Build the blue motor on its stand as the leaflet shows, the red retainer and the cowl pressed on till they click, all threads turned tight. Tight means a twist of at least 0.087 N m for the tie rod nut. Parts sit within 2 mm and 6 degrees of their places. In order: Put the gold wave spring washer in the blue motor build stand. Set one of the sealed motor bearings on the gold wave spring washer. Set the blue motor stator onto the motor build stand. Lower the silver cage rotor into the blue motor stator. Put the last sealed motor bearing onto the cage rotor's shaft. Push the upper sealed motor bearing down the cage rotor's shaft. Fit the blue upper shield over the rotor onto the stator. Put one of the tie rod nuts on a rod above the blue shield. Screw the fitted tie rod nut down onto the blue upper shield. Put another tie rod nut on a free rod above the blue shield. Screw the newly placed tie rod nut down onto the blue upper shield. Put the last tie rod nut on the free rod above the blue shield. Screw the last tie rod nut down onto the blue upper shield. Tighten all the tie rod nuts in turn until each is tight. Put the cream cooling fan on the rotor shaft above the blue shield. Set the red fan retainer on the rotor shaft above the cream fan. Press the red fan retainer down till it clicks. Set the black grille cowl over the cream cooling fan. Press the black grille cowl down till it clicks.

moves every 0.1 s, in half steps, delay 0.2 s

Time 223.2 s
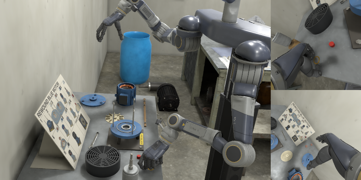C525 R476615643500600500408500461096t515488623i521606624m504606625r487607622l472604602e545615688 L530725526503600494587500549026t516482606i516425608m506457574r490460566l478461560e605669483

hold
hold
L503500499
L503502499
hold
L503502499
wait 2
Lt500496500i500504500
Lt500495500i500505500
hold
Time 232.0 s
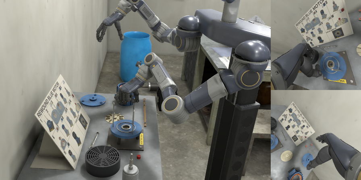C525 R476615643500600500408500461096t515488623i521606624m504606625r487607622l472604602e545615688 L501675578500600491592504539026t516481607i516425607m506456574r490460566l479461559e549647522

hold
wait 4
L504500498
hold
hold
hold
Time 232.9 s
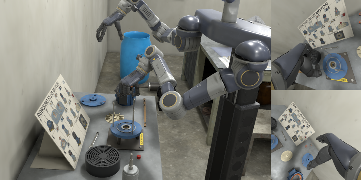C525 R476615643500600500408500461096t515488623i521606624m504606625r487607622l472604602e545615688 L501666578500600491592503539026t516481607i516425607m506456574r490460566l479461559e547644523

Rm500499500
Ri498500500m500485500r500492501l500499501
Ri496500500m500453485r500462496l502480507
Ri495500500m501444465r502437471l505448499
Rm502456453r502445450l507437472
Ri498500500m502481463r502471451l505457452
Rr501494471
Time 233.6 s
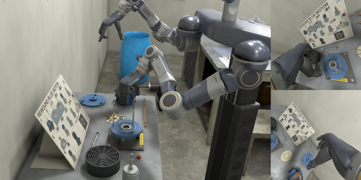C525 R476615643500600500408500461077t515488623i517605624m505554602r488555608l475568608e545615688 L501666578500600491592503539026t516481607i516425607m506456574r490460566l479461559e547644523

hold
Rm500500498r501501497
R497508498t500508501i499492501r500501498l501500498
R484528500502500501500t500512501i499489501
R469548500503500502500t500513501i500488501
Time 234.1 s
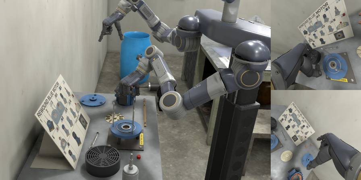C525 R476615643500600500408500461072t515488623i516605624m506544575r490540567l478539561e545615688 L501666578500600491592503539026t516481607i516425607m506456574r490460566l479461559e547644523

R458566500503500502500t500513500i500487500l500500499
R452578499503500502500t500513500i500487500e491538488
R450582498505500503500t500507500i500493500e492538486 Le497494498
R450582498505500503500t501524498i502477498m500500498r500500498l500500498e490542482
R449582500505500503500t500504500i500496500m500499500r500500501l501500500e486538480
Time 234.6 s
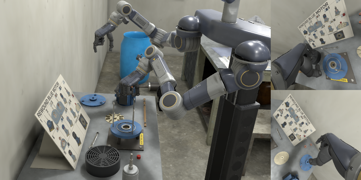C525 R464632643499600503408500461041t515508624i515584625m506544574r490540566l479539560e543623686 L501666578500600491592503539026t516481607i516425607m506456574r490460566l479461559e547644523

R448584497505500503500t501521497i502479497m500500498r500500499l500500499e486536480
R448584497505500503500t499492501i499510501m500500501r500500501l500500501e485534479
R450584498505502503500e484534476
R451584496507504504500r500500501e482532475
R452586495507506504500e480530474
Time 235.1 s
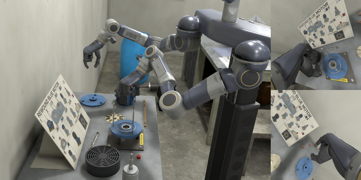C525 R449656643498600507408501461021t515522624i516572625m506544573r490540565l478539559e540633681 L501666578500600491592503539026t516481607i516425607m506456574r490460566l479461559e547644523

R454586496505506503500e480530472
R455586494505508503500e479528469
R457588493507510504500e478526466
R460590493507510504500e478526466
R463590492505510503500e478526463
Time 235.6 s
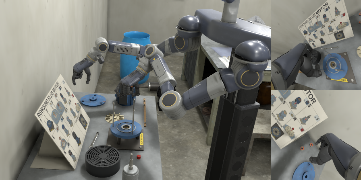C525 R435680642496599513406501466035t515513625i515581626m506544574r490540566l478539560e534641673 L501666578500600491592503539026t516481607i516425607m506456574r490460566l479461559e547644523

R470588491505510503500e478524463
R479582492507510504500e482522464
R487568495507508504500e488518469
R495548497
R501528498
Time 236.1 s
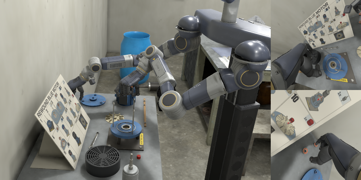C525 R427705640496598519403501475035t515513625i515581626m506544574r490540566l478539560e528648663 L501666578500600491592503539026t516481607i516425607m506456574r490460566l479461559e547644523

R503514499
R503506499
hold
hold
hold
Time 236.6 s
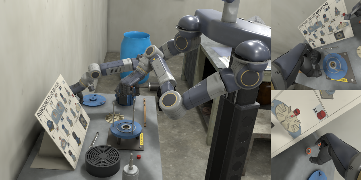C525 R426711640495598520403500476035t515513625i515581626m506544574r490540566l478539560e528650660 L501666578500600491592503539026t516481607i516425607m506456574r490460566l479461559e547644523

hold
R504496498
R505494499
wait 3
R501520498t501507500i500495500
R501542498
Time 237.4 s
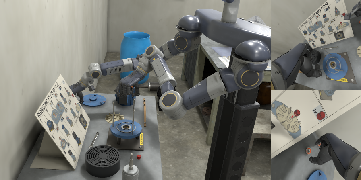C525 R426711640495598520403500476035t515513625i515581626m506544574r490540566l478539560e528650661 L501666578500600491592503539026t516481607i516425607m506456574r490460566l479461559e547644523

R501546498i500495500
R503536499t500505500i500494500
R504520498t500504500i500494500
Rt500505500i500494500
Rt500506500i500494500
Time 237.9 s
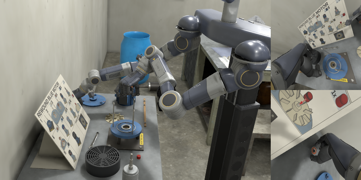C525 R426720640496598520403501476025t515520625i515576626m506544574r490540566l478539560e527653657 L501666578500600491592503539026t516481607i516425607m506456574r490460566l479461559e547644523

Ri500493500
Rt500506499i500493499
Rt500504499i500493499
Rt501508498i501492498l501500499
Rt501514496i502487496m500500497r500500497l501500497
Rt502519494i503481494
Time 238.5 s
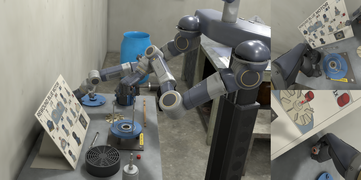C525 R426721640495598520403500476016t515525625i515569626m506544574r490540566l478539560e527653657 L501666578500600491592503539026t516481607i516425607m506456574r490460566l479461559e547644523

R504500500m500500497r500500497
Rt501518495m500500497r500500497l501500497
Rm500500497
Rm500500497r500500497
Rm500500497r500500497l500500498
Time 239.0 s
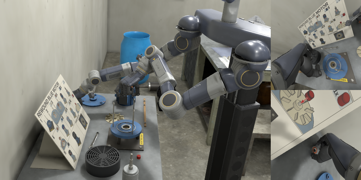C525 R426721640495598520403500476013t515527624i515568625m506544570r490540562l479539556e528653657 L501666578500600491592503539026t516481607i516425607m506456574r490460566l479461559e547644523

R503496499 L503498495
R504476500m500500497r500501497l500501498 L505498475
R509450501t501515496i502484496m500500497l500501498e506488522 L509498454500502500500
R522426502t501509498i502490498e519486535 L513500428500504500500
R540412499t501508498i501491498m500501498r500501499l500501499e531490537 L518504411500506500500
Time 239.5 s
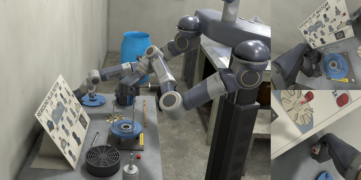C525 R427720640495598520403501476014t515527624i515568625m506544566r490540558l479540553e528653657 L501666576500600491592503539026t516481607i516425607m506456574r490460566l479461559e547644521

R552408491500498500500e537492536 L524506405
R559410484500496500500t501511497i501488497r499502499l500501499e534494532 L529508405500504500500
R560416473500494500500t501513497i502487497e529494526 L531508405500504500500
R561420464500494500500t501515496i502485496e520492521 L534504404498504499500
R562424455501494498500t501516496i503483496e514490515 L534500404498504499500
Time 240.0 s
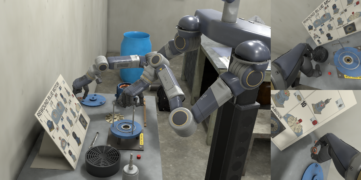C525 R437697639494598520403500474015t515526624i515568625m506545563r490542557l478541551e537651667 L506667553499600492594504535026t516481607i516425607m506456574r490460566l479461559e556652501

R564428447499494497500t501518495i503482495e506490510 L536498405500504500500
R565434441498494499500e500492507 L538498406500504500500
R566440437500494500500e493492503 L538496406498504499500
R566446432501494498500e485492498 L536492405498504499500
R565450430499492497500e476492493 L538492406501504498500
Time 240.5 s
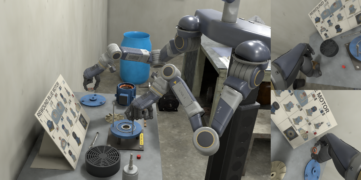C525 R454678627493598520405499469014t515527624i516568626m506545563r490543556l478542551e541649672 L515668527499600492595504531026t516481607i516425607m506456574r490460566l479461559e576659482

R566456428498492499500e471492490 L542494411500504500500
R568462424500494500500e464494483 L544494419500504500500
R571470424501494498500e458494477 L541496436
R570476425e451494469 L531498456
R573486425500496500500e452500460 L518500478
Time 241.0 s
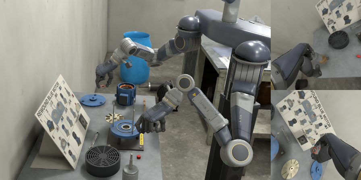C525 R472665607492598520407500463014t514527624i516568626m506545563r490543556l478542551e535647670 L526666503499600492596503527026t516481607i516425607m506456574r490460566l479461559e601662474

R573496425e451504450
R574510427t503518495e455508443 L503498499
R572526434499502497500e464516439
R561552448499510497500e487528448
R544574466500514500500e511536467
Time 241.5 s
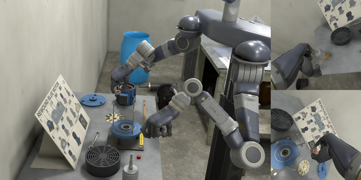C525 R491663587491598519408499461014t515527624i516568626m506545563r490543556l478542551e523647658 L530666497499600492596503527026t516481607i516425607m506456574r490460566l479461559e608663474

R522592483500508500500e531532500
R508600495t502515496i502485495e541522522
R502596501t502513497i501486496e537514527
R501584503t501515496i501485496e530510520
R502562501t501517495i502483495e518506513
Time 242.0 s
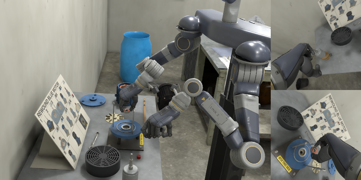C525 R501684578493598520406500467014t516527624i516567625m506545563r490543556l478542551e526655653 L530666497499600492596503527026t516481607i516425607m506456574r490460566l479461559e608663474

R502540501t501518495
R502522501t501515496i503485496
R502512501t500510498i501490498 L502500501
Rt500508498i501492498
hold
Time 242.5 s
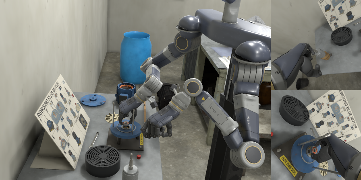C525 R501700579493598520406500467014t516527624i515568625m506545563r490543556l478542551e531657656 L530666497499600492596503527026t516481607i516425607m506456574r490460566l479461559e608663474

Rl500500501
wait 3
R502500501
R501500503
hold
hold
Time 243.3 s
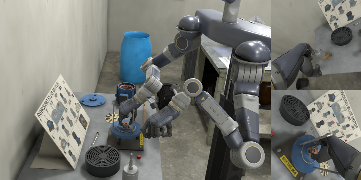C525 R501700579493598520406500467015t516526624i515568625m506545563r490543556l478542551e531657656 L530666497499600492596503527026t516481607i516425607m506456574r490460566l479461559e608663474

hold
R506504501503502502500
R509508501504500505500
R505510499502500504500
R503508499502500501500
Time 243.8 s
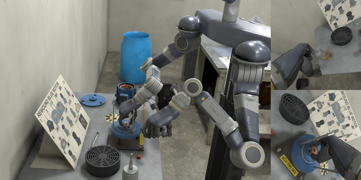C525 R501701579493597521405500468015t516526624i515568625m506545563r490543556l478542551e531657656 L530666497499600492596503527026t516481607i516425607m506456574r490460566l479461559e608663474

R502506501
R502504501
Rt499510498i501491498
Rt500512498i502489498l501500500
Rt500513497i502487497
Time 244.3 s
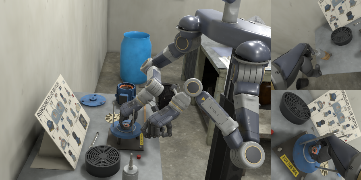C525 R501703579491597522406499467015t516526624i515568625m506545563r490543556l478542551e531657655 L530666497499600492596503527026t516481607i516425607m506456574r490460566l479461559e608663474

Rt501515496i502486496
R502500501500500500500t501517496i502484496
hold
hold
hold
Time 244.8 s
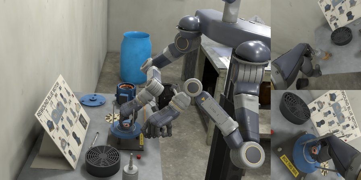C525 R501703579491597522406499467015t515526625i515567625m506545563r490543556l478542551e531657655 L530666497499600492596503527026t516481607i516425607m506456574r490460566l479461559e608663474

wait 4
Rt502516496i503485496
Rt500508498i501493498
Rt500499500i499500500
Rt500498500i500502500
Rt500497500i500503500
Rt500497500i500504500
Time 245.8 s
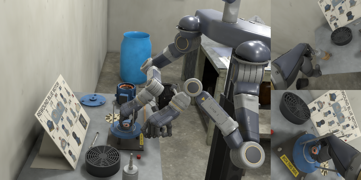C525 R501703579491597522406499467016t515525625i515568625m506545563r490543556l478542551e531657655 L530666497499600492596503527026t516481607i516425607m506456574r490460566l479461559e608663474

Rt500496500i500505500m500499503r500499502l500499501
Rm500499507r501497503l501497503
Ri500501500m500498507r500498506l501498505
Rt501500500m500500506r500499504l500499503
Rm500500505r500500503l500500502
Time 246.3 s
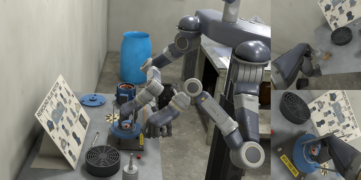C525 R501703579491597522406499467023t515520625i515574625m506544567r490541559l478540553e531657655 L530666497499600492596503527026t516481607i516425607m506456574r490460566l479461559e608663474

R502492501m500500502r500500502l500500502
R502484501m500500502r500500502
R502486501m500500502r500500502
R502492501r500500502l501500502
Rr500500502
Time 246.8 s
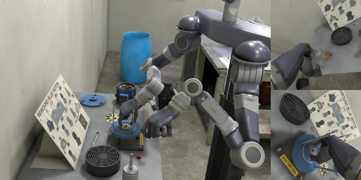C525 R501701579491597522406499467022t515521625i515573625m506543573r490540563l478539557e531657655 L530666497499600492596503527026t516481607i516425607m506456574r490460566l479461559e608663474

Rm500501500r500500502
R502500501t500502500l500500501
Rt500510500i501491500
R501500503t500513500i501488500
R501498503i501488500
R501498503t500505499i500495499r500500499
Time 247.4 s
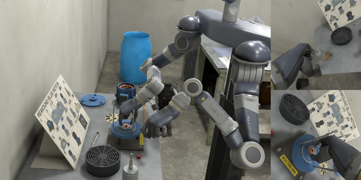C525 R501700579491597522406499467016t515526625i515569626m506544574r490540566l479539560e531657655 L530666497499600492596503527026t516481607i516425607m506456574r490460566l479461559e608663474

R501498503t500502500i500497500r500500499
R501498503t500505498i500495498
R501498503t501511497i502489497m500500497r500500497l501500498
R499498502t500503499i500497499m500499500r500500501l501500500
R499498502t500506499i501495499m500500498r500500499l500500498
